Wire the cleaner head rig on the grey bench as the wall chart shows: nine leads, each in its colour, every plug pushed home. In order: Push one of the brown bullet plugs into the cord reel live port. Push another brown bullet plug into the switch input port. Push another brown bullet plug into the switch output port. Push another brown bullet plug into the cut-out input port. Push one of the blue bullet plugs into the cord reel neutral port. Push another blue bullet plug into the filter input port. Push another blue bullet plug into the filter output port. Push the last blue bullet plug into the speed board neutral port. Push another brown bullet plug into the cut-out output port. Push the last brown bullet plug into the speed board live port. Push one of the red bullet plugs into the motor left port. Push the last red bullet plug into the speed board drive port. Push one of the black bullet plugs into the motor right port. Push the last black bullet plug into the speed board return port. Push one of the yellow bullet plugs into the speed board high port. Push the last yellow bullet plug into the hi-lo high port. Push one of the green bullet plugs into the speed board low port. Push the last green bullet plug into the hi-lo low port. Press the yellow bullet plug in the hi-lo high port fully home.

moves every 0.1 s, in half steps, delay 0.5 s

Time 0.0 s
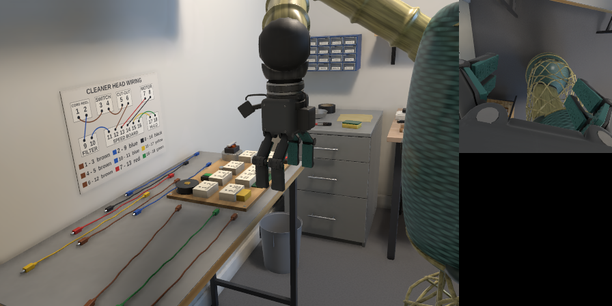C519 R520570409499600500556501583112e548470519

hold
B500500504
B499500515
B498500529
R501500496 B497500543
B496500554
B495500563
B495500569
R500500498 B495500571
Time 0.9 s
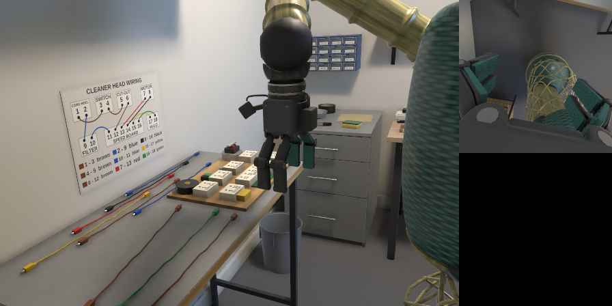C519 R522570402499600499550501586112e544470514

B495500571
B495500568
B495500561
B496500551
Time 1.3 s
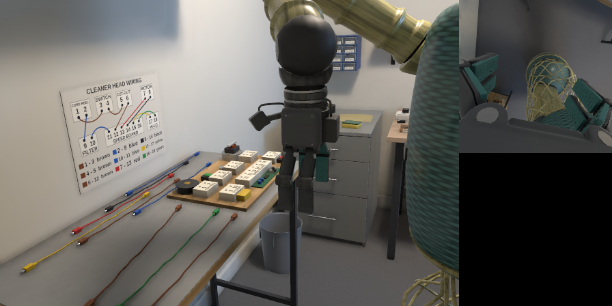C519 R527570383500600500535501594112e529470495

B497500540
R500500502 B498500526
B499500511
R499500504
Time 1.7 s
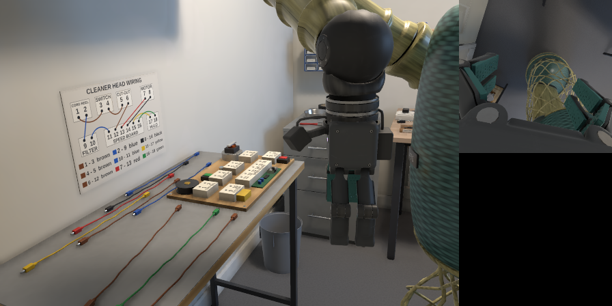C519 R538570361500600500515500599112e517470472

hold
hold
hold
E499500
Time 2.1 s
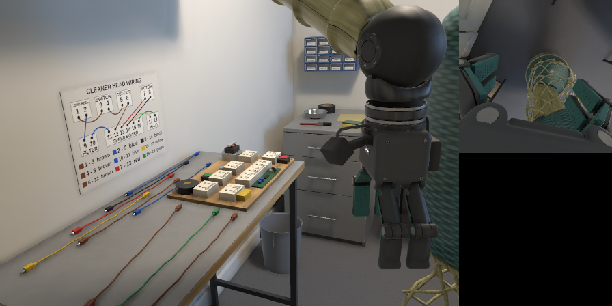C519 R544570353500600500507500600112e513470461

E484497
E456490
E422483
E394476
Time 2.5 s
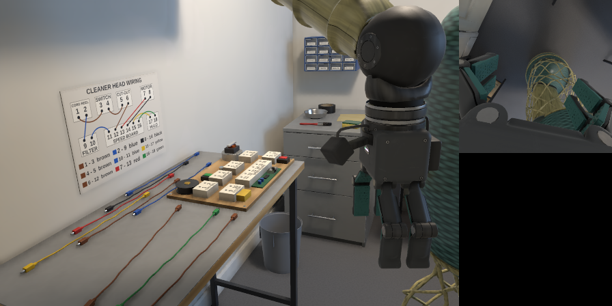C519 R544570353500600500507501600112e513470462

E379473
E381474
E400478
E433485
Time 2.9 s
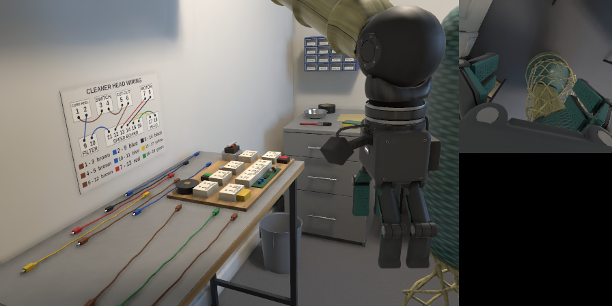C519 R544570353500600499507501600112e513470462

hold
hold
hold
hold
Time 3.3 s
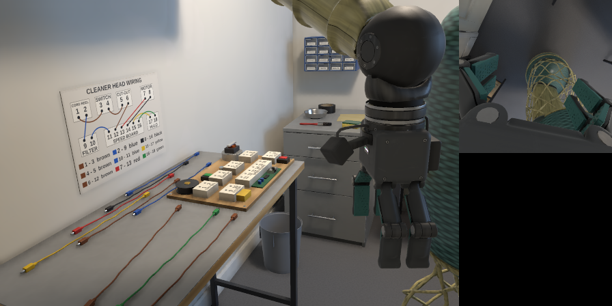C519 R544570353500600499507501600112e513470462

hold
hold
hold
R499500498
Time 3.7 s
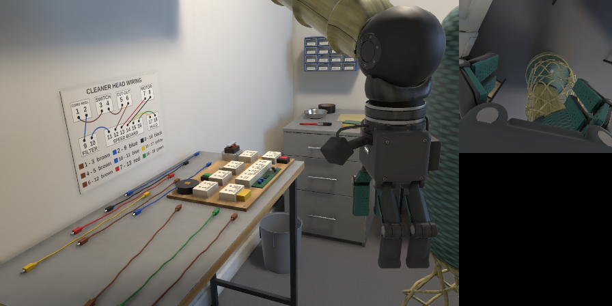C519 R544570353500600499507501600112e513470462

R497500495498500501500
R491502491495500503500
R486502488493502505500
R480502482489502505500e504494502
R474502477486502508500e505490504
R469502473484500509500e506490505
R464500469481500508500e506492505
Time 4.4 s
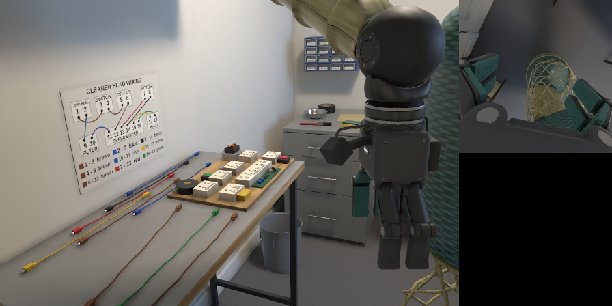C519 R543570352498600497507503600112e513470462

R457498467478500511500e507490507
R455496463476500512500e507488507
R452492460475498513500e510486508
R450488460472496515500e511484509
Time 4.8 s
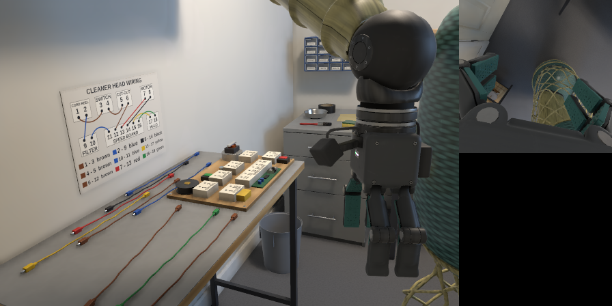C519 R538571347493599488508512599112e514468462

R448482458470494516500e510484510
R450478460469492515500e510484510
R452476460469488515500e512482511
R454472462469486515500e515482511
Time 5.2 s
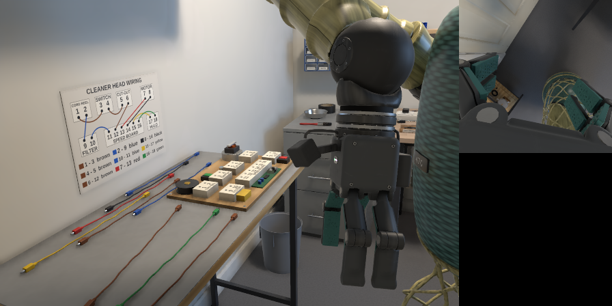C519 R527570339486595472505529595112e516466463

R459468466470482513500e515482511
R464464469470478513500e515480511
R471464476472476512500e514480512
R480466485475474513500e515482514
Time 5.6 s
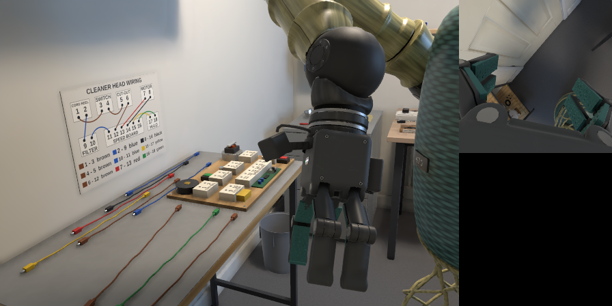C519 R516565330478584450495550586112e518463465

R485468493479470512500e515482514
R494472502482466510500e514484517
R499476513487462509500e514484517
R504486527491460509500e517482517
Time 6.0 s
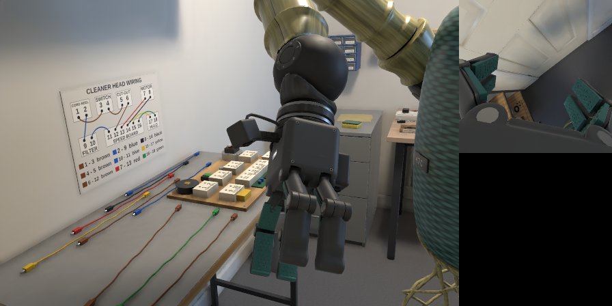C519 R508558323481569430477566572112e521458467

R505494543497456510500e520478518
R506498554504458509500e521476517
R506508567511460509500e523476516
R502514579516460508500e526476513
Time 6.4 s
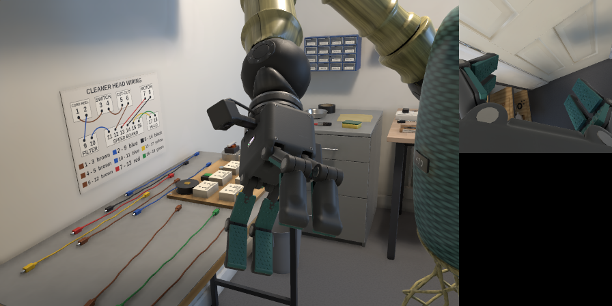C519 R507552323494558419455571554112e525454470

R498518592522462507500e528474512
R494522602526466506500e527474510
R491524612531468505500e527476510
R486524620536470506500e526478509
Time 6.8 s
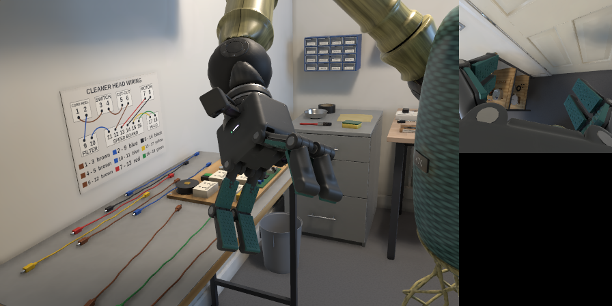C519 R508552336516560422435566538112e529449475

R481520626541472506500e527478508
R477514631542476505500e526478506
R472510634542480505500e526478506
R471504636544482503500e525480504
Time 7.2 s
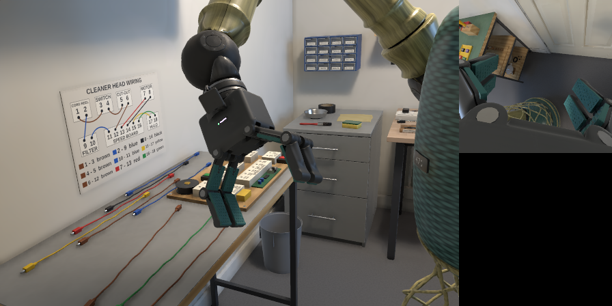C519 R507557358531574440423556530112e535445479

R469496637547484504500e524482503
R468490632545488505500e522482504
R469482627545490505500e522482504
R471476623542492505500e521484502
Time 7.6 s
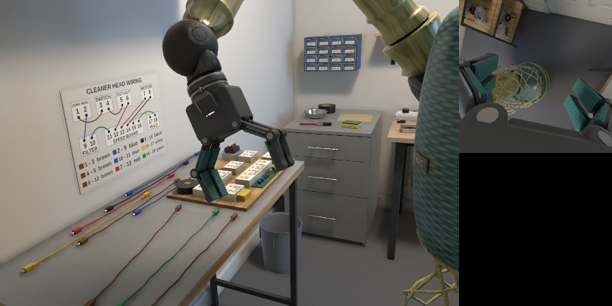C519 R502560387536589471416544531112e540440483

R471474616542494505500e520486501
R474470606539496504500e517488500
R477466597537498504500e517488500
R481466587532498504500e514490500
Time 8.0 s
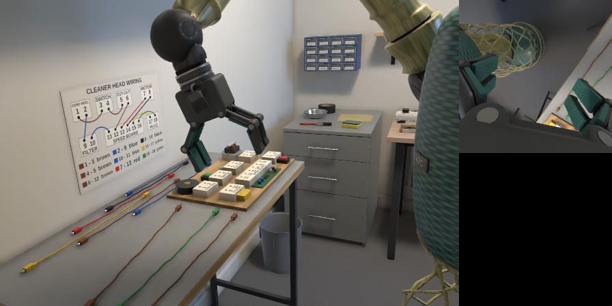C519 R495558417534594504412530536112e545437486

R482466576531498505500e513492501
R487468565527500503500e512492499
R489472554524500503500e509494499
R491476543520500503500e506496498
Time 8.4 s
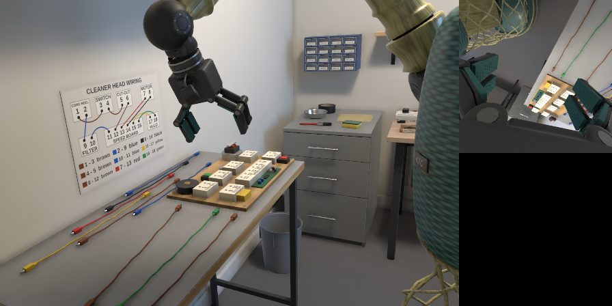C519 R489552442530590531410516541112e549434488

R494482533514500502500e506496498
R497486524510500500500e503496498
R499490513507500500500e500498497
hold
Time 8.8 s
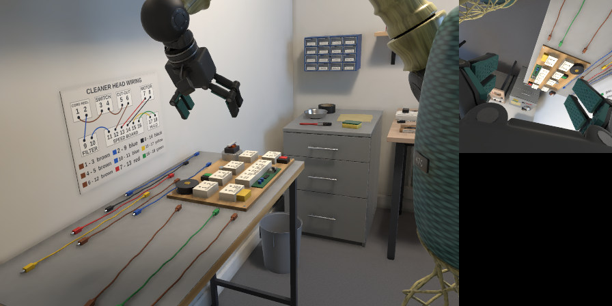C519 R486545458528583549410505543112e552433490

hold
R500500500
R500500500
hold
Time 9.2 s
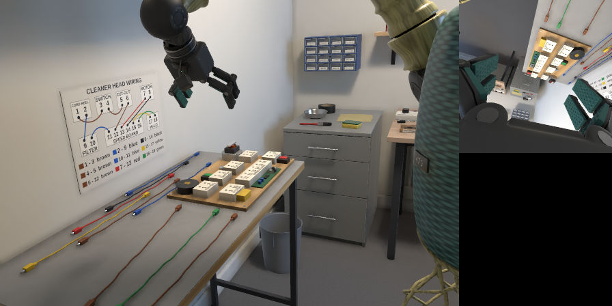C519 R485541464527579555410500544112e552432490

R500504497
R502516499e502516499
R500530500e503532500
R498540501e500542500
R500548500e496542498
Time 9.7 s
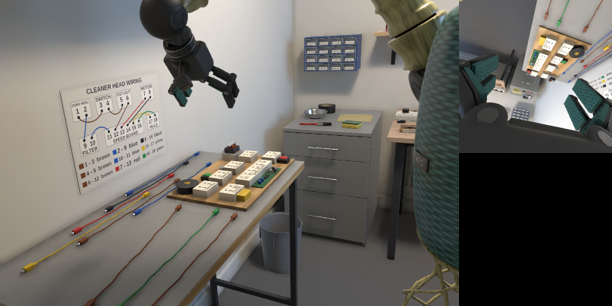C519 R484541464527579555410500544112e552432490

R502550499e496542498
R499542498e499542498
R500540500e500542500
R500540500e500542500
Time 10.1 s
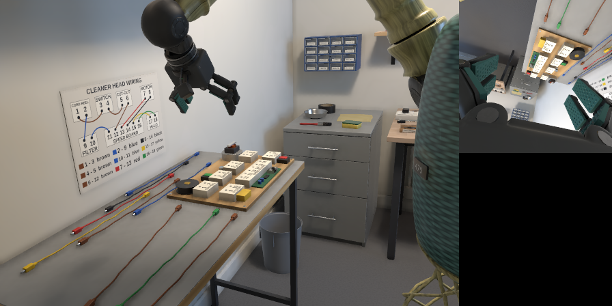C519 R484548464527579555410500544112e552438489

R500540500e501542502
R502540499e501542502
R502542499e500542500
R500540500e500542500
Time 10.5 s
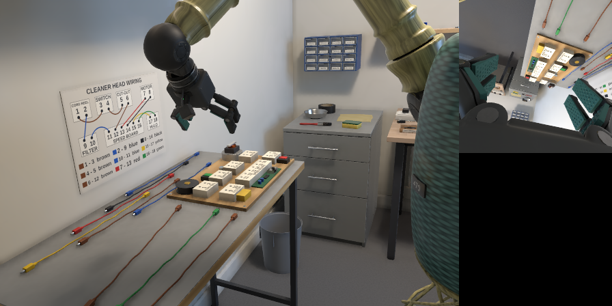C519 R484558464527579555410500544112e552448489

R500538500e500542500
R500532500e504538502
R500520500e506528501
Re503512500
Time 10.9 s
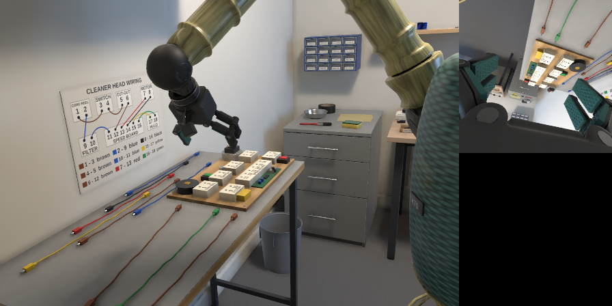C519 R485567464527579555410500544112e552457489

hold
hold
hold
R502502499
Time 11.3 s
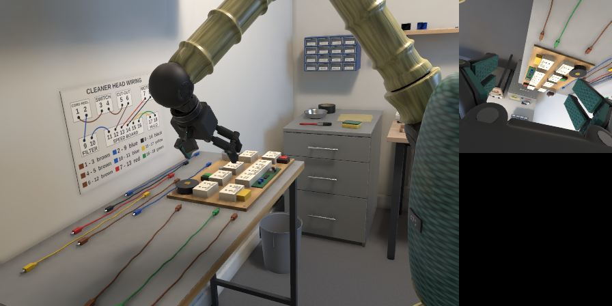C519 R484574464527579555410500543112e553465489

R503506500502500499460
R503522508509500496460
R506542515519500492460
R511562522525500487460
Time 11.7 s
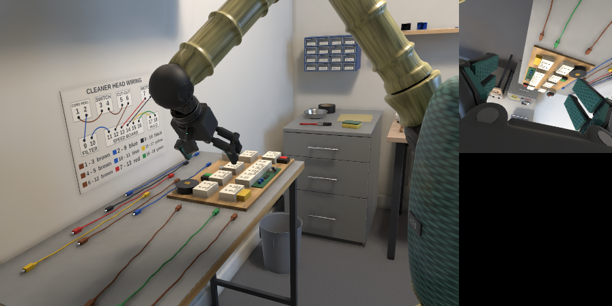C519 R484574464527579555410500544112e553465490

R512574528531498485462e439540438
R513582532537498484500e429552430
R515586531537498484500e425562425
R515586528535498483500e428568429
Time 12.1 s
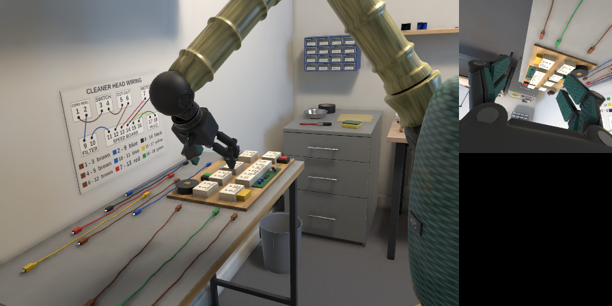C519 R485579466529574561410500544068e549467485

R515580528530498487500e435568438
R514570527522498489500e446560458
R512556524515498494500e460548474
R510542518509500496500
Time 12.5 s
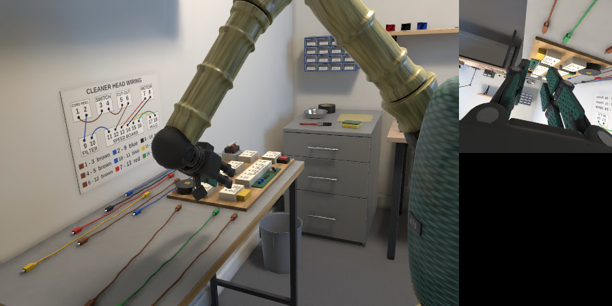C519 R488597472537551578410500543030e534478470

R506528513505500497500
hold
R501502502
hold
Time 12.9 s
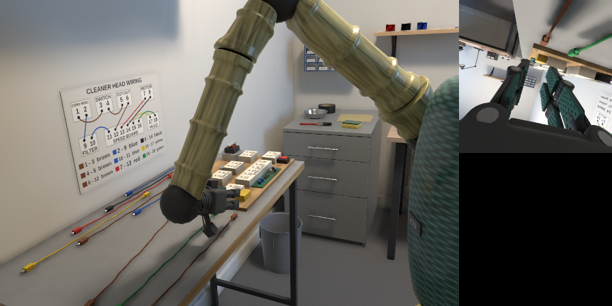C519 R491613478540533586409500542030e522491460

hold
R500514500501500502493
R502528499501498502500
R500530497
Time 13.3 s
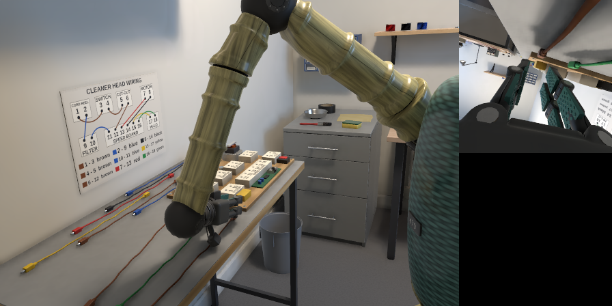C519 R492616480540530586409500542030e520494459

R500522500
R500512500
R501506502500500500490
R501506502499500498490
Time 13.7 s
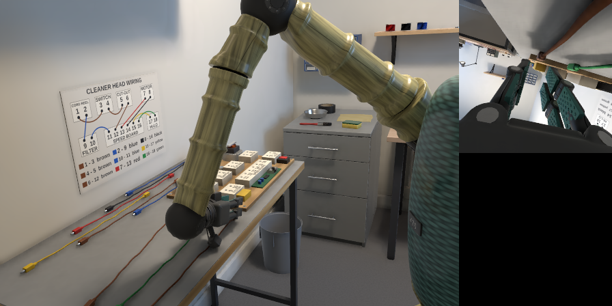C519 R492619480539530587409499542023e518496458

R501506502497500500485
R501506502498500501500
hold
hold
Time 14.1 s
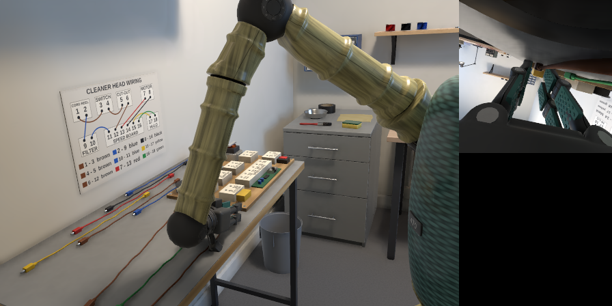C519 R492622480539530587409499541015e517498457

hold
hold
R502482503492500503500e516476526
R502456506485500506500e535448546
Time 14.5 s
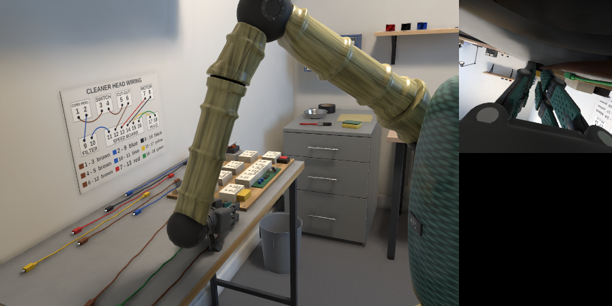C519 R492622480539529587409499541011e517498457

R503430518475500510500e561418572
R504418529466502514500e581406602
R503424547459502519500e597408627
R503434559455502519500e613410609
R500440563452502522500e623414575
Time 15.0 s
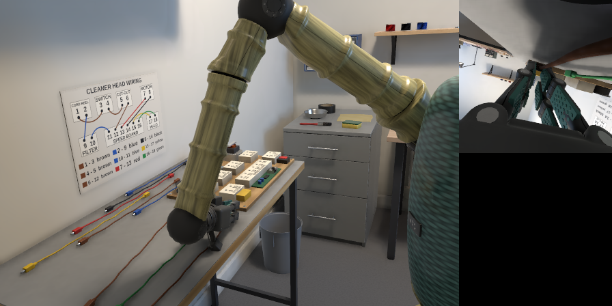C519 R492618481538535586409500541011e521493462

R501440560452504522500e626424565
R503446557456514524500e611450588
R502454552460528523500e594478613
R502464548466536521500e579494609
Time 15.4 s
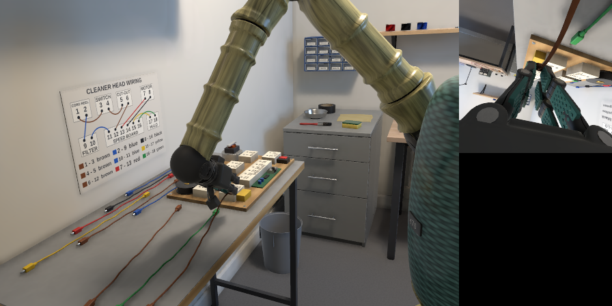C519 R492600492531567567409501542011e542472485

R503466539472542520500e570502593
R505472535475544520500
R502480538477544523500
R499488540478544525500
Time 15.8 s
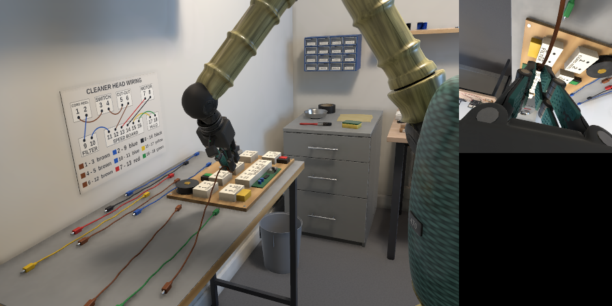C519 R493590503525588541414500552011e566461505

R498492538481542525500
R498496526488530521500
R499498513495516511500
R497498507497510507500
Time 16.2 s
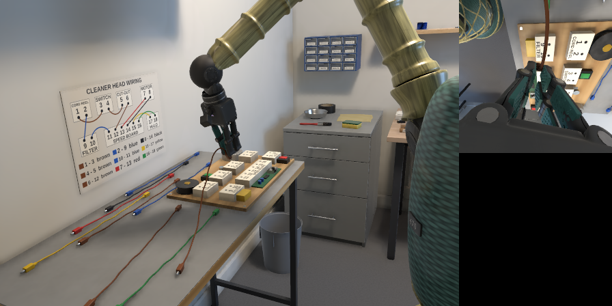C519 R494584512518597514436501577011e581462523

R496498505497508507500
R500498507497508507500
R500498507497508507500
R499498506497508507500
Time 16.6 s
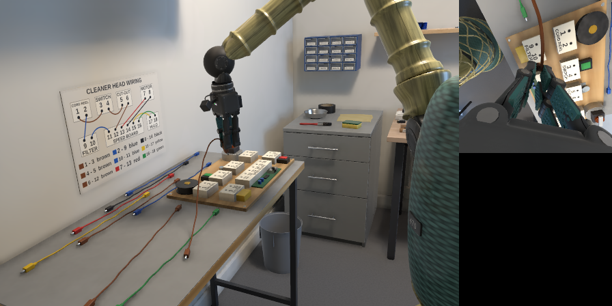C519 R493583518506600501455501589011e591462531

R500502503498508504500e502484472
R501502502498508504500e484458408
R496500505497512510500e478448371
R483502507497526520500e490464402
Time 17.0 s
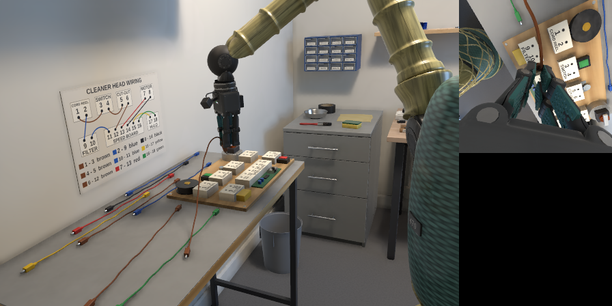C519 R493583520501600499461501592011e594463533

R473510507495540528500e499484454
R462520505495546531500e493490469
R455524495498548528500
R448522485501550519500
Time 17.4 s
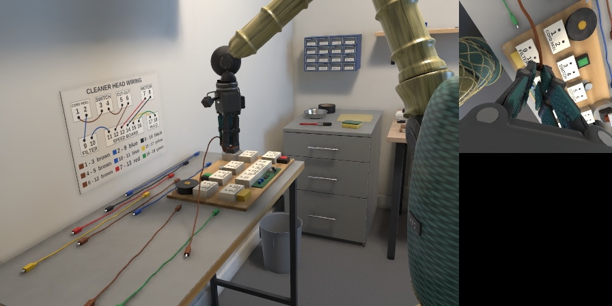C519 R492583521496600496468502595011e592455517

R445524485501554509500
R450530488501550504500
R463538492501544502500
R478550493500530500500
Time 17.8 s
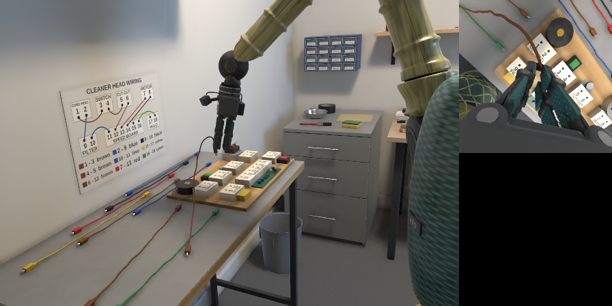C519 R484587522474597498500502600011e589453506

R490562492500518500500
R496556498498510501500
R499538498
R502516499
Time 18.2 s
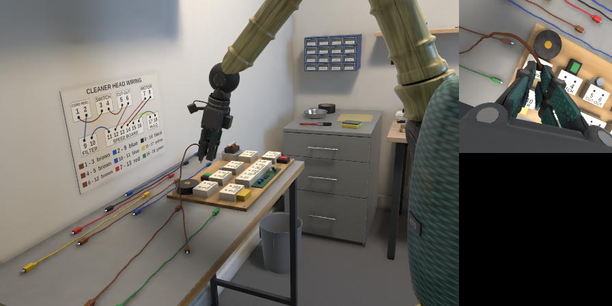C519 R474593520472595510537502593011e572455486

R502504499
hold
hold
R500508497504502512500
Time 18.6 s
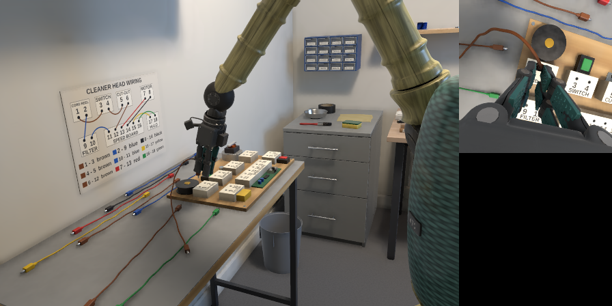C519 R472605519473595511545502589011e562459484

R500516497504502524500
R502520496503500529500
R502520499502500528500
R502516499502502516500
R500512497
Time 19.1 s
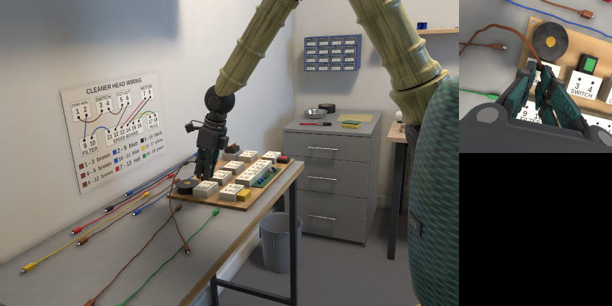C519 R472606519471595512545503589011e561459484

R500512497501500502500
R500514500
R501510502
hold
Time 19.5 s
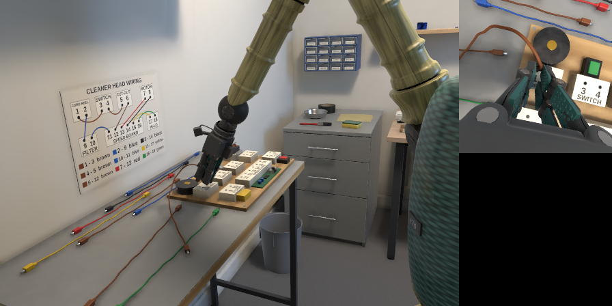C519 R472610518454587514545509589011e562460490

hold
R500518500
R500526500
R498528501
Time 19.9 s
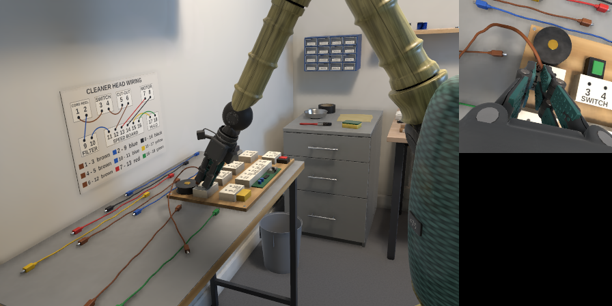C519 R472612518451586515545510589011e561460491

hold
R498526501
hold
R498524501
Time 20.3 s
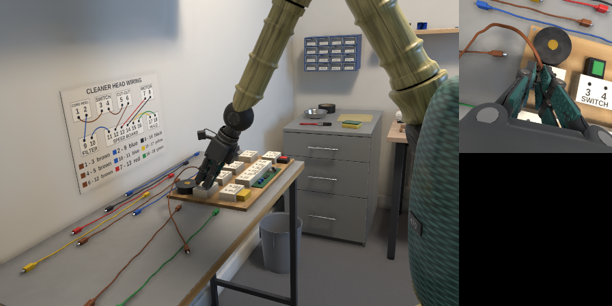C519 R472612518450585516545510589011e560461491

R498508501
R498494501
R498488501
R500484500
R500486500
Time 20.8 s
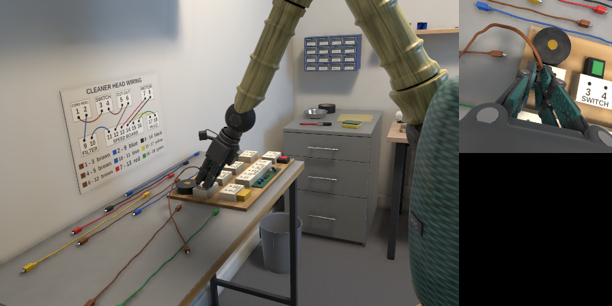C519 R473612518449585516545510589011e560461491

R500490500
hold
hold
hold
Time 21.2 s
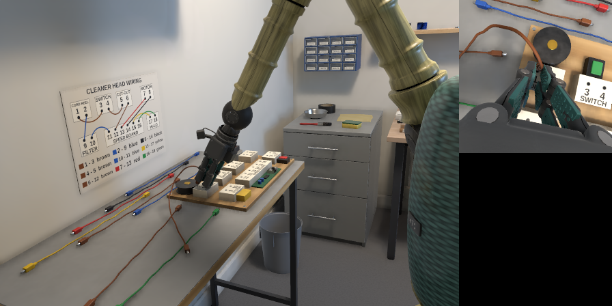C519 R472611518453587515545510589011e562460490

R497506500505500494500
R494512499509500489500
R493514497507500493500
R498514501503500498500
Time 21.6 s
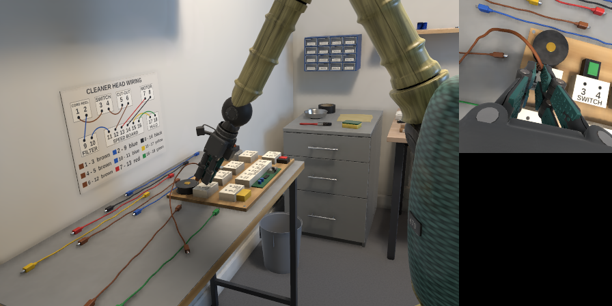C519 R472609518452587515545510589011e563459489

R502514503
R503514500
R500514500
R500514500
